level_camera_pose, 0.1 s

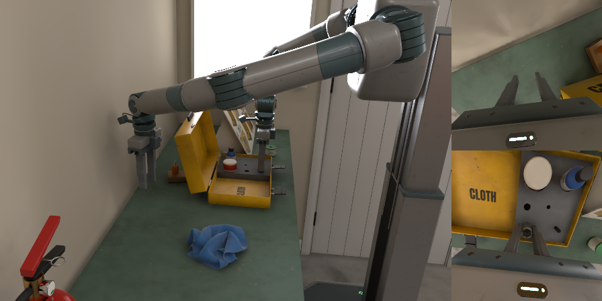R 160 683 1491, -1 100 0, 12 0 99, 27. L -234 613 1199, 1 100 0, 34 0 94, 47. Base. Camera 738, 1 38 92, 100 -3 0
R540671623499600500512500599027 L441653550501600500534500594047 B500500500

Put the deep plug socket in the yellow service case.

R540672623499600500512500599021
